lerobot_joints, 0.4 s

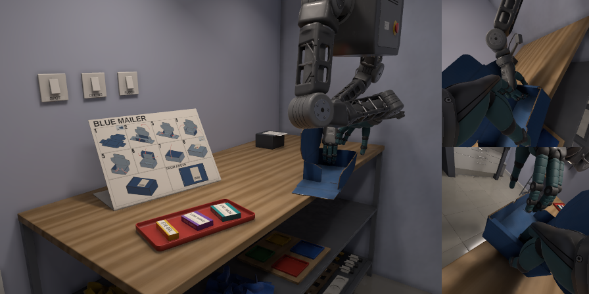R joints 17 53 -88 120 40 -42 -39, 120 -104 811, 4 -10 -99, -32 94 -11, 7, tips 16 39 123, 21 60 125, 4 61 124, -12 59 121. L joints -1 22 -113 115 -57 -94 77, 19 -35 894, 21 4 -98, -88 45 -17, 90, tips 15 6 124, 21 -99 125, 4 -99 125, -12 -100 121. Torso joints 508. Base. Camera -396 1251 1194, 62 -75 -23, -77 -64 -2
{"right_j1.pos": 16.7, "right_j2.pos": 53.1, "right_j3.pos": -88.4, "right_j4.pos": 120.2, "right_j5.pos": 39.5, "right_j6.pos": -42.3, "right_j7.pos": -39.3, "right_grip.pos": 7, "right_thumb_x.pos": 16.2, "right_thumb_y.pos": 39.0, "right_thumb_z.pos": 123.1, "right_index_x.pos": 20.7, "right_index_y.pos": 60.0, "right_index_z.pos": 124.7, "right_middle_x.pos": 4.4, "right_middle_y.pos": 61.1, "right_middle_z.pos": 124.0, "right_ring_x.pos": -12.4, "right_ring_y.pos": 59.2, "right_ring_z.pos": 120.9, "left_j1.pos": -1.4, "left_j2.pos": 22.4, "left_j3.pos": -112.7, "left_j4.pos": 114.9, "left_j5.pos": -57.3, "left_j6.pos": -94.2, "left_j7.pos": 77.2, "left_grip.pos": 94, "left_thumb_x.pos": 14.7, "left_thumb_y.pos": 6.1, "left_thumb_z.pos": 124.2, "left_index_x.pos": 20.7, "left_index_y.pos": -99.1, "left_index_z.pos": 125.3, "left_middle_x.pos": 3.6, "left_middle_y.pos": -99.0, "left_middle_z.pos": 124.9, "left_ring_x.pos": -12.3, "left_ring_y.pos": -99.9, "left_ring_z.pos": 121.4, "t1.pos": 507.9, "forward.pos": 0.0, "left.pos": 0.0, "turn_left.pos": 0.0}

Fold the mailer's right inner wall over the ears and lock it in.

{"right_j1.pos": 16.7, "right_j2.pos": 53.0, "right_j3.pos": -88.5, "right_j4.pos": 119.8, "right_j5.pos": 39.6, "right_j6.pos": -42.0, "right_j7.pos": -39.4, "right_grip.pos": 0, "right_thumb_x.pos": 15.4, "right_thumb_y.pos": 47.0, "right_thumb_z.pos": 120.3, "right_index_x.pos": 20.4, "right_index_y.pos": 52.4, "right_index_z.pos": 122.5, "right_middle_x.pos": 4.4, "right_middle_y.pos": 61.5, "right_middle_z.pos": 123.1, "right_ring_x.pos": -12.4, "right_ring_y.pos": 59.2, "right_ring_z.pos": 121.0, "left_j1.pos": -7.0, "left_j2.pos": 14.1, "left_j3.pos": -107.3, "left_j4.pos": 103.2, "left_j5.pos": -59.3, "left_j6.pos": -93.1, "left_j7.pos": 93.7, "left_grip.pos": 93, "left_thumb_x.pos": 14.2, "left_thumb_y.pos": 6.4, "left_thumb_z.pos": 123.9, "left_index_x.pos": 20.8, "left_index_y.pos": -99.1, "left_index_z.pos": 125.3, "left_middle_x.pos": 3.0, "left_middle_y.pos": -99.0, "left_middle_z.pos": 125.1, "left_ring_x.pos": -12.3, "left_ring_y.pos": -100.1, "left_ring_z.pos": 121.4, "t1.pos": 508.1, "forward.pos": 0.0, "left.pos": 0.1, "turn_left.pos": 0.0}
